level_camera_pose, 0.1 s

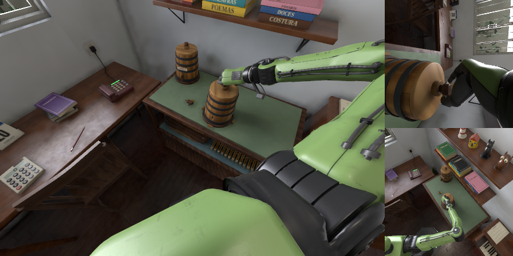R 165 425 544, 2 69 73, -100 -1 3, 27, tips 15 18 124, 16 76 125, 6 44 74, -10 40 66. Base. Camera 1485, 0 84 54, 100 0 0
R541606386502569573400499503027t500500500i500500500m500500500r500500500 B500500500

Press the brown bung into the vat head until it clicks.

R541606386499570572400498501026
